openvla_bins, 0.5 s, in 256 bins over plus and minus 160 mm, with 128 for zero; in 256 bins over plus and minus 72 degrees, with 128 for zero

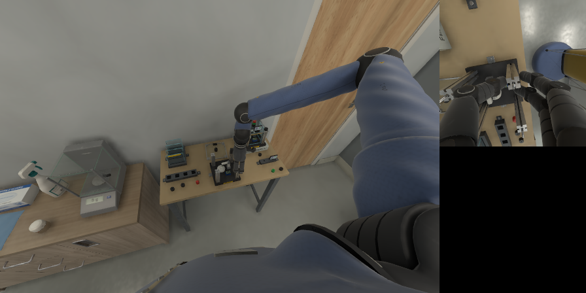R 102 120 869, -1 71 71, 1 71 -71, 17, tips 0 -22 176, 15 22 178, -15 13 176. Base. Head -14 48. Camera 857, 0 -67 -75

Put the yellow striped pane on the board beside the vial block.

104 90 95 128 127 127 53 128 124 129 128 130 128 128 136 129 128 128 128 128 128
